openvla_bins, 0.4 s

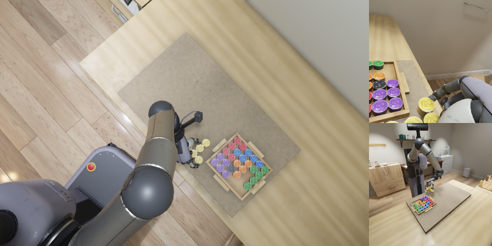R 40 95 906, 54 14 83, -6 99 -13, 37, tips 13 6 104, 13 73 105, 5 37 53, -8 35 48. Base. Camera 998, 1 -13 -99

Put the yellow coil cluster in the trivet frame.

179 172 127 129 126 123 69 128 128 128 128 128 128 128 128 128 128 129 127 128 128 128
